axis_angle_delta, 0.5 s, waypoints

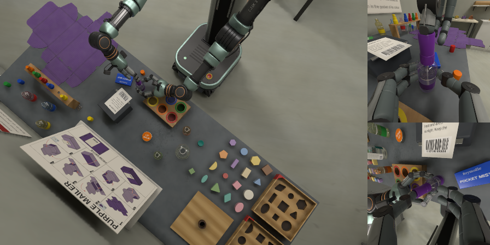R 626 -59 124, 0 54 -84, 2 -84 -54, 42, tips 0 -33 146, 12 25 146, -12 25 146. L 620 -24 57, 33 -87 -36, -94 -35 -3, 31, tips 0 21 144, 12 -27 147, -12 -26 147. Base. Camera 805 388 1303, -13 -10 -99, -63 78 0

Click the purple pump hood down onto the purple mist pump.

right position: -0.2 0.0 -1.4; rotation: -0.87 0.39 -0.30 3.5; gripper: 1.3; thumb: 0.0 2.9 -0.6; index: 0.0 0.0 0.0; middle: 0.0 0.1 0.0
left position: 0.1 0.0 0.0; rotation: -0.74 0.51 -0.43 0.6; gripper: 1.6; thumb: 0.0 -2.7 -1.2; index: 0.0 2.7 -1.0; middle: 0.0 2.5 -0.9
base: 0.0 0.0 0.0
